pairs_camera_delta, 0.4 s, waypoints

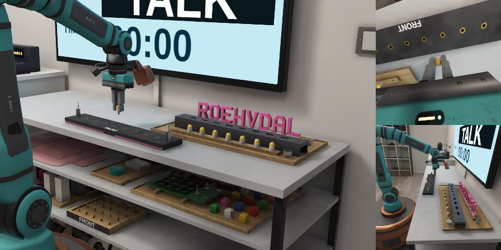R -243 -61 1562, -2 97 25, -78 -17 60, 15. Base. Camera 416, 3 -97 -25

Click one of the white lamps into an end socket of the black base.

position x=-103 y=-5 z=+34 rotation rx=-0.1 ry=-1.0 rz=+0.1 grip=-15 | base forward=+0 left=+0 turn_left=+0.0
